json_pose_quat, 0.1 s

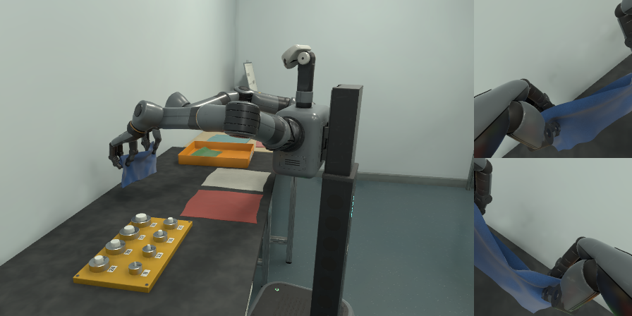R 603 241 154, 2 8 -100, 97 26 4, 0, tips 18 32 123, 24 47 124, 6 49 125, -12 45 119. L 569 421 155, 5 -7 -100, -99 -13 -4, 0, tips 18 -45 120, 25 -60 124, 6 -59 123, -13 -56 121. Base. Camera -244 1351 523, 37 -88 -28, -92 -39 2
{"right": {"position": [0.603, 0.241, 0.154], "rotation": [0.018, -0.609, -0.792, -0.036], "gripper": 0.000, "thumb": [0.018, 0.032, 0.123], "index": [0.024, 0.047, 0.124], "middle": [0.006, 0.049, 0.125], "ring": [-0.012, 0.045, 0.119]}, "left": {"position": [0.569, 0.421, 0.155], "rotation": [0.010, 0.749, -0.661, 0.039], "gripper": 0.000, "thumb": [0.018, -0.045, 0.120], "index": [0.025, -0.060, 0.124], "middle": [0.006, -0.059, 0.123], "ring": [-0.013, -0.056, 0.121]}, "base": [0.000, 0.000, 0.000]}

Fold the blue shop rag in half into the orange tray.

{"right": {"position": [0.601, 0.236, 0.155], "thumb": [0.020, 0.057, 0.114], "index": [0.022, 0.033, 0.116], "middle": [0.006, 0.040, 0.121]}, "left": {"position": [0.567, 0.417, 0.156], "thumb": [0.019, -0.058, 0.113], "index": [0.024, -0.046, 0.119], "middle": [0.006, -0.056, 0.122], "ring": [-0.013, -0.055, 0.121]}}
